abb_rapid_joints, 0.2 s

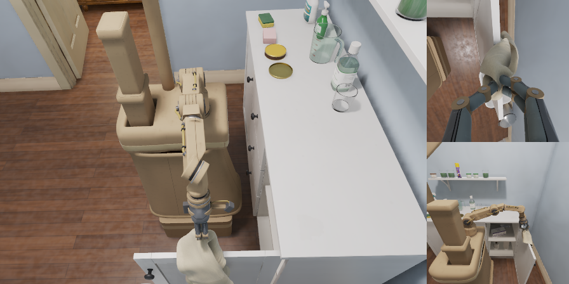R joints 86 61 37 -21 76 -17, 96 -496 937, 2 -30 -95, -1 -95 30, 1, tips 0 -6 119, 10 8 121, -10 11 123. Torso joints 430. Camera 157 -805 1749, -3 61 -79, 100 -1 -4
MoveAbsJ [85.7,61.5,36.6,-21.3,75.8,-16.8], vmax, fine, tool0;
g_MoveTo 1.3;
Set_thumb [0.0,-6.4,119.4];
Set_index [9.7,8.1,121.4];
Set_middle [-9.7,10.5,122.8];
Set_torso [430.4];

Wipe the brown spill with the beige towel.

MoveAbsJ [85.3,58.7,45.4,-20.9,73.1,-15.4], vmax, fine, tool0;
g_MoveTo 0.0;
Set_thumb [0.0,13.2,107.0];
Set_index [9.7,-8.1,113.1];
Set_middle [-9.7,-9.6,112.8];
